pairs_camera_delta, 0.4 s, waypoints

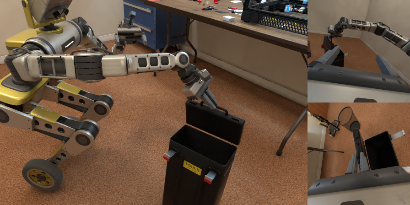R 217 6 840, 64 70 30, -57 70 -44, 10. L -98 -268 1023, 19 61 -77, -98 7 -19, 110. Camera 1119, 1 -83 -56

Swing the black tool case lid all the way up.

R: position x=+0 y=+0 z=+0 grip=+40 | L: position x=+0 y=+0 z=+0
